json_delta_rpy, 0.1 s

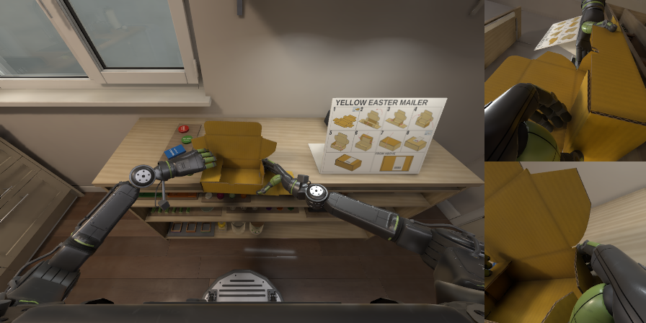R 480 -61 884, 8 92 -39, 99 -4 11, 96, tips 15 -22 117, 21 121 114, 4 115 121, -12 114 119, -28 110 98. L 505 135 923, 67 -31 -68, -2 90 -44, 39, tips 15 -20 125, 21 -73 125, 4 -73 125, -12 -74 122, -28 -76 110. Base. Head 0 49. Camera 100 0 1406, 66 0 -75, 0 -100 0

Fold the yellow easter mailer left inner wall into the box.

{"right": {"position": {"x": -0.3, "y": 0.1, "z": 0.2}}, "left": {"position": {"x": 0.3, "y": -0.2, "z": -0.5}, "rotation": {"roll": 0.4, "pitch": 0.0, "yaw": -0.6}, "grip": 0.39}}
